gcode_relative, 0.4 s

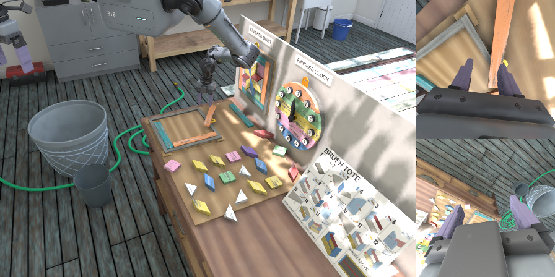R 529 -77 635, 0 0 -100, 0 -100 0, 94. L -251 161 114, 9 -2 -100, -13 99 -3, 49. Base. Camera 1057 757 1034, -71 -31 -63, -41 91 1

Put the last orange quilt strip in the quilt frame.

T2 G91 G1 X-15.6 Y24.6 Z9.9 A-0.1 B-1.7 C6.0 S49.2
